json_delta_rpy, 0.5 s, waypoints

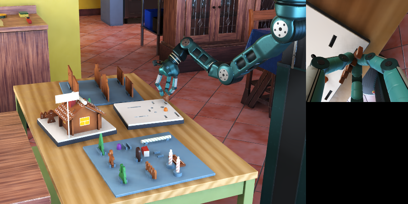R 142 -552 64, 11 -8 -99, -90 41 -13, 4, tips 0 -14 153, 7 4 150, -7 4 151. Base. Camera 1558 825 783, -65 -67 -36, -72 69 2

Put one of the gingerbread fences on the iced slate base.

{"arm": {"position": {"x": -1.7, "y": 0.5, "z": -11.1}, "rotation": {"roll": -4.6, "pitch": -3.9, "yaw": 0.2}, "grip": 0.00, "thumb": {"thumb_x": 0.0, "thumb_y": 10.0, "thumb_z": -5.0}, "index": {"index_x": -7.0, "index_y": -4.0, "index_z": -4.0}, "middle": {"middle_x": 7.0, "middle_y": -4.0, "middle_z": -4.5}}, "base": {"forward": -0.2, "left": 0.0, "turn_left": 0.0}}
